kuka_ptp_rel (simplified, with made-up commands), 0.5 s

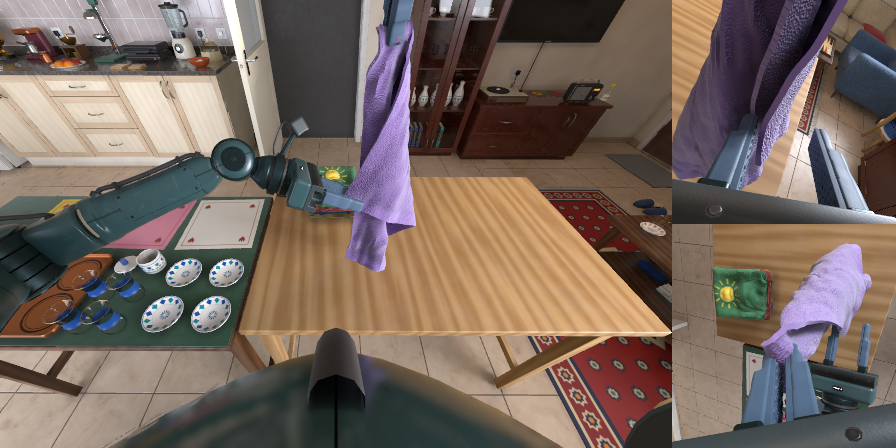R joints 133 17 -100 72 112 -94 125, 514 -74 1379, 34 1 -94, -89 -32 -33, 5. L joints 66 38 -69 103 109 -43 -25, 468 -30 1137, 7 -91 -42, -96 -18 22, 42. Torso joints 499. Base. Head 0 45. Camera 111 0 1429, 71 0 -71, 0 -100 0

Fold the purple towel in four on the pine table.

R: GRIP(0.0)
